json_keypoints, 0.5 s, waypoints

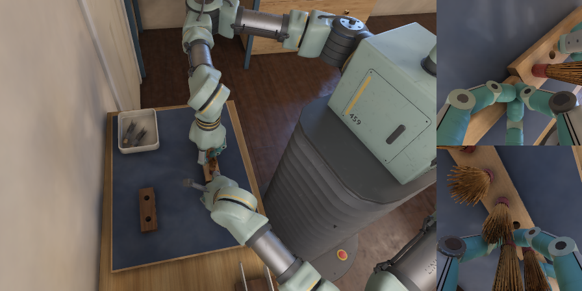R 431 -194 72, 0 0 -100, -28 96 0, 11, tips 0 -13 146, 10 6 146, -13 7 146. L 448 -104 39, -14 -57 -81, -23 -78 58, 3, tips 0 13 148, 7 3 141, -7 4 141. Base. Camera 627 188 756, -29 -48 -83, -89 45 5
{"right": {"points": [431.6, -194.0, 192.5, 435.4, -208.5, 72.4, 426.8, -179.2, 72.5], "thumb": [0.0, -13.0, 145.6], "index": [10.2, 5.7, 145.7], "middle": [-13.2, 7.4, 146.0]}, "left": {"points": [465.3, -36.0, 136.0, 445.3, -112.9, 45.4, 450.5, -95.1, 32.1], "thumb": [0.0, 12.7, 147.6], "index": [6.7, 3.5, 141.2], "middle": [-7.0, 3.9, 141.2]}, "base": [0.0, 0.0, 0.000]}

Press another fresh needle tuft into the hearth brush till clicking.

{"right": {"points": [426.2, -190.9, 190.5, 428.6, -200.7, 70.5, 422.9, -181.6, 70.4], "thumb": [0.0, 1.4, 137.5], "index": [-7.1, -3.4, 134.5], "middle": [6.9, -4.6, 132.9]}, "left": {"points": [464.7, -37.1, 123.8, 444.2, -111.6, 31.3, 448.7, -94.7, 19.2], "thumb": [0.0, 7.3, 145.8], "index": [5.5, -6.9, 143.7], "middle": [-5.1, -6.5, 143.8]}, "base": [-0.1, -0.5, 0.000]}
